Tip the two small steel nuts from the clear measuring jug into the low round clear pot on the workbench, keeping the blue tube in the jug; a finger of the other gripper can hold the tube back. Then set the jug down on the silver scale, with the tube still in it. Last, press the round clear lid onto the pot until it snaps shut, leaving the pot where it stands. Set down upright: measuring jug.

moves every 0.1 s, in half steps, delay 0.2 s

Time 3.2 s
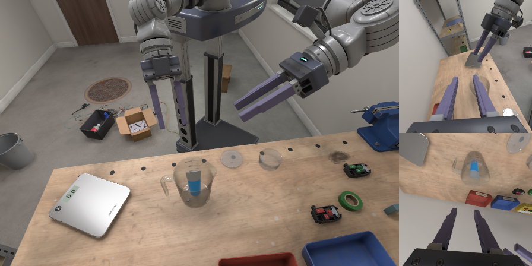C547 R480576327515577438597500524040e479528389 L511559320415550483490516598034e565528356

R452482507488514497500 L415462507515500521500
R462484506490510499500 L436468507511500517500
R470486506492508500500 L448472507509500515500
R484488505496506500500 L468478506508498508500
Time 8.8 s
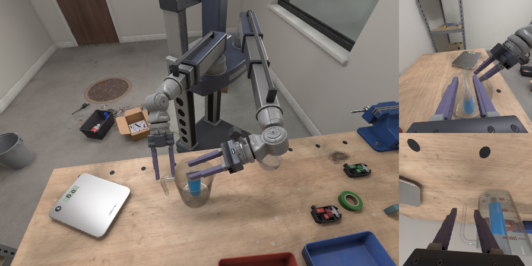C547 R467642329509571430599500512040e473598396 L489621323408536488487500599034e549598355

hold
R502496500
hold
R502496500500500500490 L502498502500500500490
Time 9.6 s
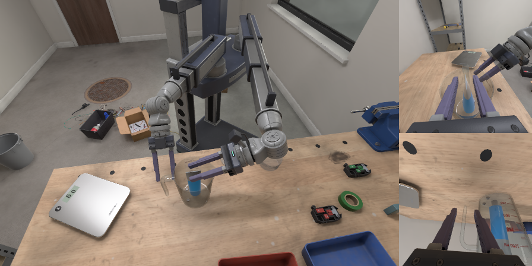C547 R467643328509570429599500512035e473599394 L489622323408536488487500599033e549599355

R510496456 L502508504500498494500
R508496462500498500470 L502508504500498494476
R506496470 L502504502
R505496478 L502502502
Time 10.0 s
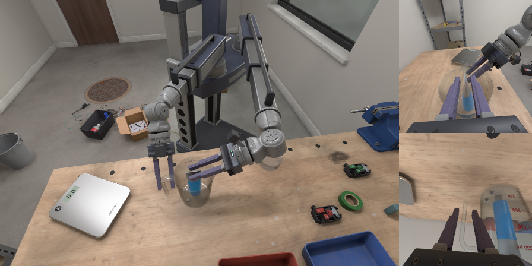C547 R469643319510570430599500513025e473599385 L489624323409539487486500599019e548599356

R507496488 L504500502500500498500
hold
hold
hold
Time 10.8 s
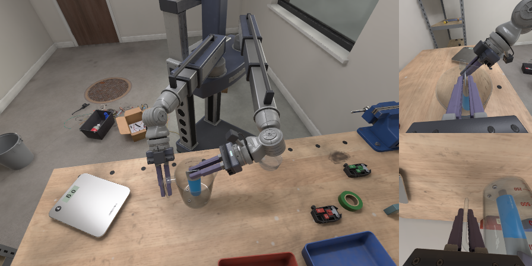C547 R469643315512571430599497515009e472599382 L489624323409540487485500599010e548599357

hold
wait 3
L504496502
hold
hold
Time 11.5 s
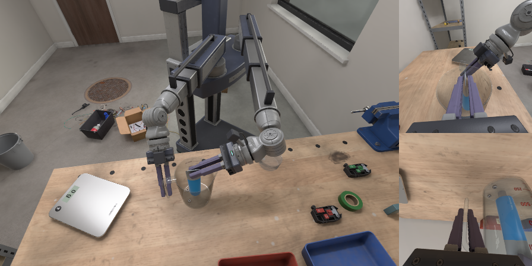C547 R469643315512571430599497515009e472599382 L489623323409539486485500599010e548599357

hold
R501488488494502506500 L502488492496500504500
R501476474486502507500 L503478482488502507500
R504458454475502509500 L510470470475502509500
R507444446468504508500 L514462465469504510500
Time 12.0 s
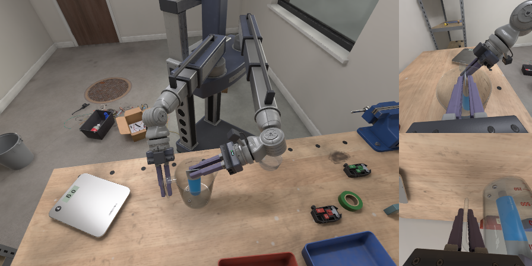C547 R469643315512570430599498515009e472599382 L489623323408538486485501599010e549599357

R508438456467506512500 L522464471467504510500
R512438471469508516500 L527470479472504506500
R515442485471510522500 L535478490476504503500
R516448497477512527500 L538484496480506501500
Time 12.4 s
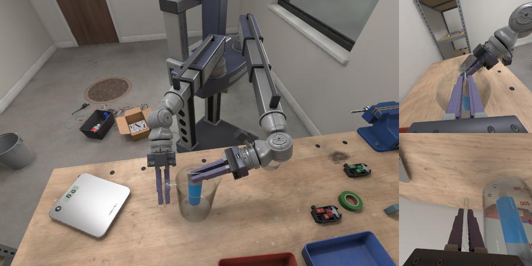C547 R470634305505556417599508511009e476599380 L491617316406528482487519597010e552599353

R520454507480514529500 L540492500484504499500
R525458513484514529500 L542496504488502497500
R529464516489512525500 L542498506492502498500
R529470518491512524500 L540500510496502498500
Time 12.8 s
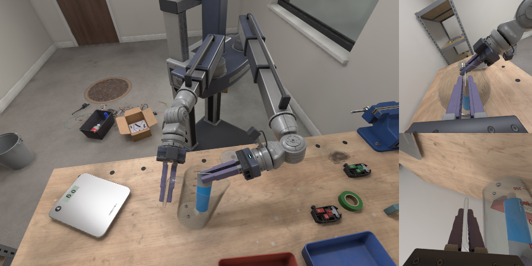C547 R473623303486539409595531498009e491599385 L500614314405524481490534593010e561599352

R529472522493510522500 L538502510498502496500
R533474526495510522500 L541504514498500496500
R540474532497512524500 L547506519500498496500
R550472537496512528500 L555508525500498494500
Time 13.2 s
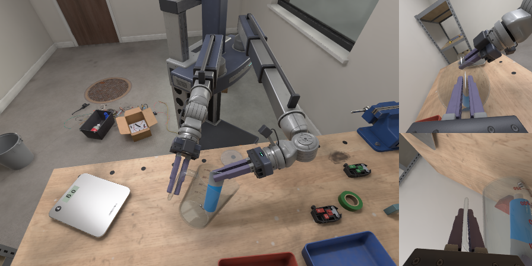C547 R479618307473530409588547489009e502599390 L507615316405525482492537592010e568599353

R562468543498512532500 L566510532502498494500
R569466550500512534500 L574512536506496492500
R577466554502512536500 L578514542508494492500
R581468554504510536500 L580516546510494493500
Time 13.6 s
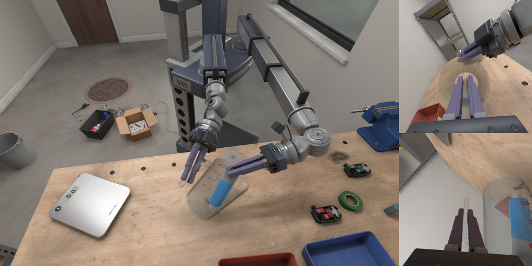C547 R489614313461524411577562483009e513599394 L518617320406528481492537592010e575599357

R587470551506508536500 L580516546512494493500
R592472547508506536500 L580518546514494493500
R592472547508504536500 L575516548516494493500
R591472549508502536500 L573516552518494493500
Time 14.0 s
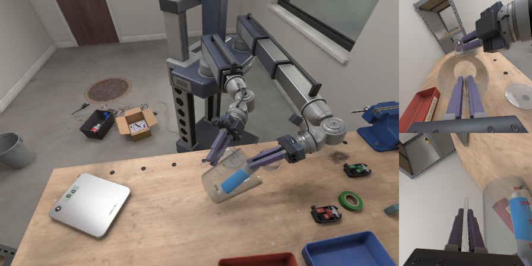C547 R508608325448514415554582480009e536599403 L536621329409534479489530595010e591599369

R585472549510500537500 L565516554518494495500
R578474544510500537500 L557514551518496495500
R560480533508498529500 L540510540516498497500
R541486520505498520500 L527506527514498499500
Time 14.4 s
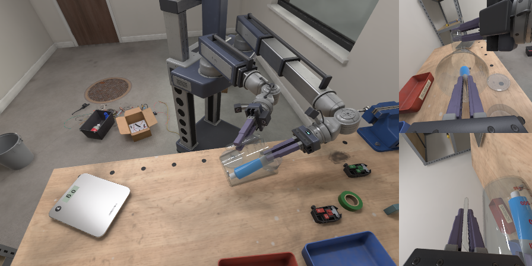C547 R526603334445506417531594487009e551598409 L550624339411540479486518597010e602598378

R520492509503498510500 L511504515
R508494502
hold
hold
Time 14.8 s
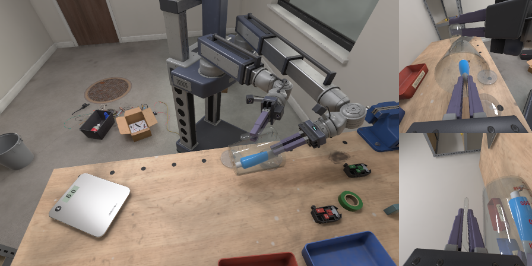C547 R534601338445503417519598491009e555598411 L555625344411542481484511598009e605598380

L500498502
R510494505500500506500 L506500506504500500500
R524490509503500514500 L513502517508500498500
R537486514507498522500 L519504525514498499500
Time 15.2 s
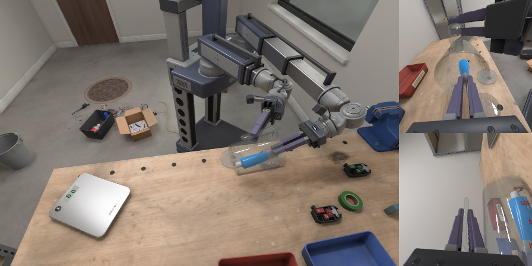C547 R534601338445503417519598491009e555599411 L555625344411543481484511598009e605599380

R541484516511496527500 L516504529518498499500
R539486514510494529500 L510504529522498501500
R532486510510492529500 L503500526522498501500
R524488503510490529500 L495492522520496505500
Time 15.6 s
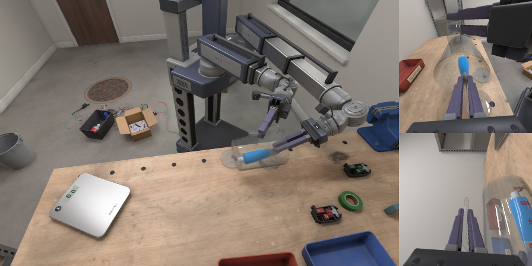C547 R541599340446500416503600499009e561599413 L558627348412544485483500599009e607599383

R518490499511488527500 L491478518515490513500
R520492495511486525500 L497468512513488517500
R526494493509484523500 L508464506513488519500
R532496494509486523500 L518466501511490517500
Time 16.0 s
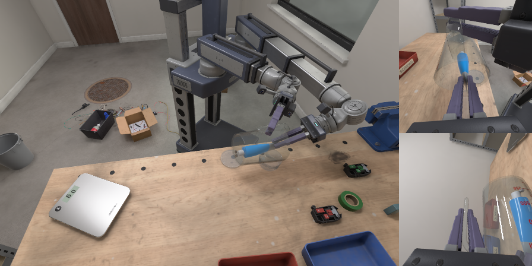C547 R546598340452498412484598507009e560599415 L558625352410541486478486597009e608599386

R532496494509488523500 L520470501511492515500
R530496496507490520500 L518476503509494513500
R526494497505494516500 L514482503508496508500
R522494499503496514500 L512488505506496506500
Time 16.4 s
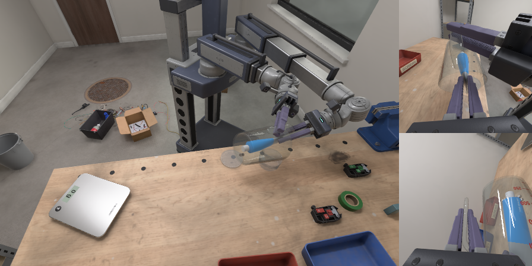C547 R551597338460498408469595511009e561599415 L560620352407533483474476594009e611599387

R520492501501496514500 L512490505506498506500
R518492503501496512500 L510492505506500504500
R516492503501498510500 L508492502504500504500
R512494503501498510500 L506492502502500504500
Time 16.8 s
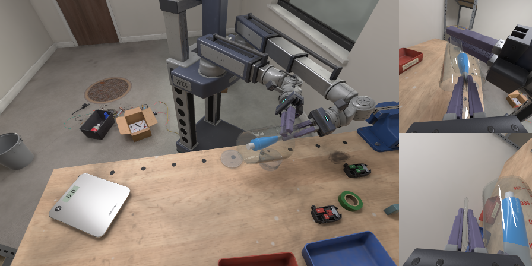C547 R557596338465496407458590512009e563599415 L563617353406529482473469591009e615599388

R510494503500498508500 L506492504502500504500
R506494504500498506500
L502496502
hold
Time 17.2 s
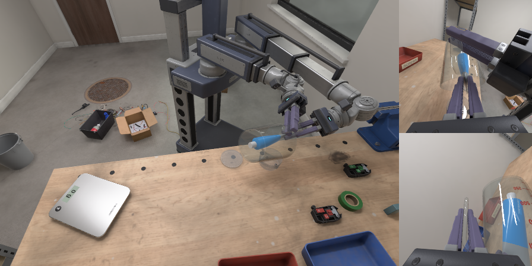C547 R559596338466495406453587513009e564599416 L564616353406528483474467591009e615599387

hold
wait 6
R486500501498502492500 L494504502496500498500
R474504501497504484500 L486512499494502494500
R468504502495506480500 L482514499492502492500
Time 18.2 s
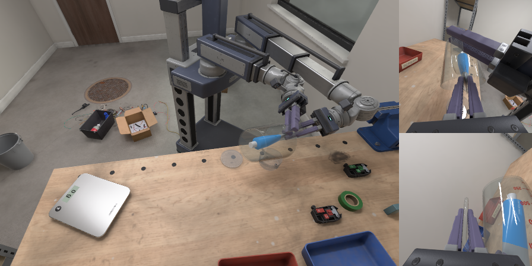C547 R559596338466495406452587512009e563599416 L564616353405528483474467591009e615599388

R472502506495508482500 L484510499490504491500
R472500506495508482500 L484508501488504491500
R472500506495508482500 L486508501488504491500
R473500509493510482500 L488506501488506493500
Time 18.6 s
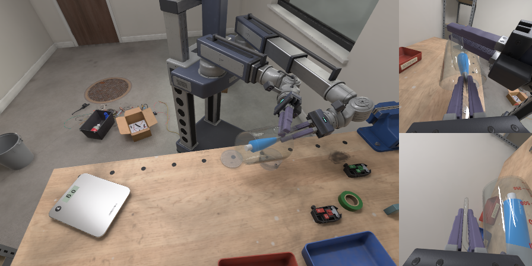C547 R553597338462497408465593511009e561599416 L561620352407533483474474593009e611599387

R477498511493512482500 L494504500488508493500
R479498511491512481500 L496504498486510493500
R477498509491512481500 L496504498486510493500
R480498507491512481500 L498506496486508493500
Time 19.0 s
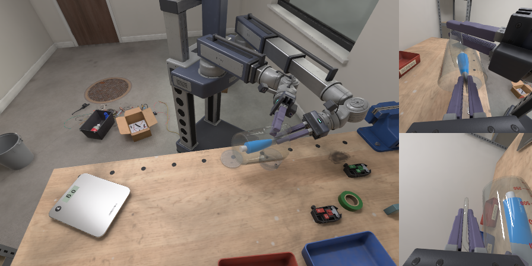C547 R547598340455498411479597508009e560599415 L559622352408536485477483596009e609599386

R484500503491508481500 L502506492488506493500
R488500501491508481500 L505506490488504493500
R486502499491506481500 L503506488486504493500
R476504497491506477500 L497508484484502491500
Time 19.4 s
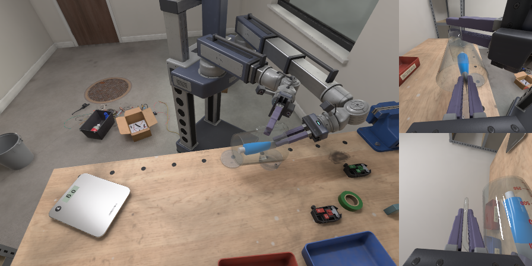C547 R543598340448498414493600502009e561599414 L559624350409539486482493598009e609599383

R466506494489504473500 L491510479485502489521
R474504495493502482500 L493506486488500493500
hold
hold
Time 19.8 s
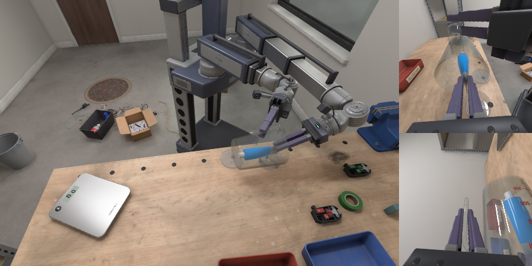C547 R538600339445501416509599495009e558599412 L557626347411543484484505599009e606599381

L502496502500500500500
hold
L500498502
hold
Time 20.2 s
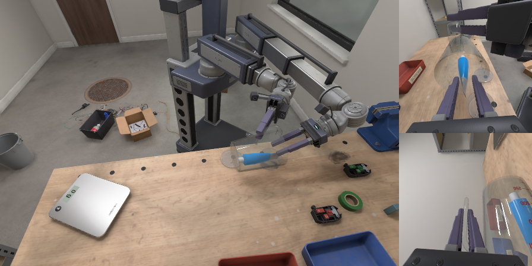C547 R538600339445501416510599495009e558599412 L558626346411543483484506599030e607599381

L502498502
R498496502498500498500 L512498505
R492498500496500494500 L524498507502500500510
R478502495495502488500 L542500510504498500500
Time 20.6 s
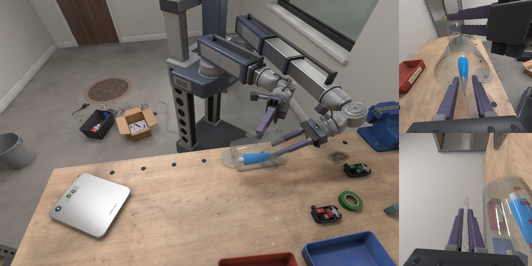C547 R537600339445501416511599494009e557599412 L558626346412544483484506599030e607599382

R466504490493502482500 L555500513506498498540
R459506486493502480500 L565500516506498498540
R459508484493502480500 L563500515506498498540
R467506484495502482500 L549500513504498498537
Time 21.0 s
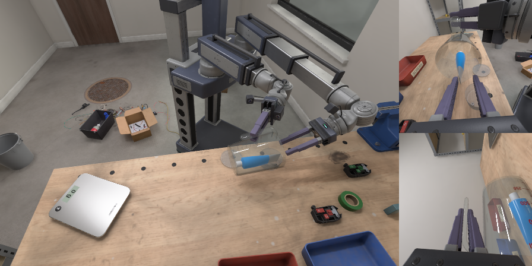C547 R531601337445503417522597489009e553599410 L569627348412544483483502598043e616599383

R475504489497502486500 L534498508
R486500493 L518498505
R496500500498500498500
hold
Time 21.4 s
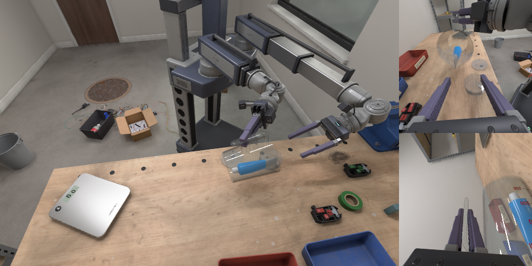C547 R525603334444506417531594487009e549598408 L576627350413545483482500598079e622598384

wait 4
L500498504
hold
hold
hold
